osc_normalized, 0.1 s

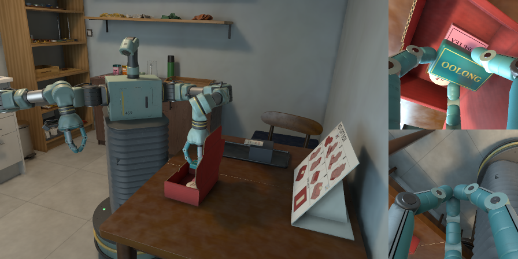R 363 -298 122, 22 13 -97, -93 34 -17, 3, tips 0 -9 146, 8 4 147, -8 5 146. L 585 153 104, -1 0 -100, -26 97 0, 51, tips 0 33 146, 27 -15 146, -31 -17 146. Base. Camera 1543 -248 620, -87 35 -34, 36 93 4

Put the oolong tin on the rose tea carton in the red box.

[0.012, 0.020, 0.010, 0.000, 0.000, 0.000, 0.95, 0.000, 0.000, 0.000, 0.000, 0.000, 0.000, 0.000, 0.000, 0.000, 0.000, 0.000, -0.012, 0.000, 0.000, 0.000, 0.50, -0.006, -0.027, -0.012, -0.012, 0.009, -0.006, 0.017, 0.017, -0.012, 0.000, 0.000, 0.000]
